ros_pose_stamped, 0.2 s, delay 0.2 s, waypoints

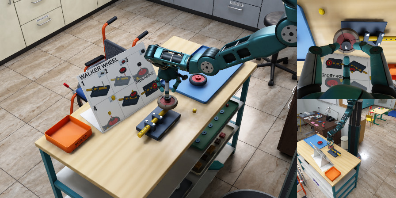R 549 -125 155, -1 0 -100, 70 72 0, 42, tips 0 -29 152, 25 15 152, -25 14 152. Base. Camera 136 1105 1201, 29 -71 -64, -93 -37 -2
pose: {position: {x: 0.5492, y: -0.1249, z: 0.1553}, orientation: {x: -0.376, y: -0.926, z: 0.001, w: 0.004}}
gripper: {position: 0.0417}
thumb: {thumb_x: 0.0000, thumb_y: -0.0292, thumb_z: 0.1521}
index: {index_x: 0.0254, index_y: 0.0147, index_z: 0.1522}
middle: {middle_x: -0.0251, middle_y: 0.0145, middle_z: 0.1520}
base: {forward: 0.0000, left: 0.0000, turn_left: 0.000}

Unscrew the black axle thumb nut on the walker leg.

pose: {position: {x: 0.5492, y: -0.1247, z: 0.1287}, orientation: {x: -0.408, y: -0.913, z: 0.000, w: 0.000}}
gripper: {position: 0.0339}
thumb: {thumb_x: 0.0000, thumb_y: -0.0252, thumb_z: 0.1521}
index: {index_x: 0.0214, index_y: 0.0127, index_z: 0.1522}
middle: {middle_x: -0.0221, middle_y: 0.0125, middle_z: 0.1520}
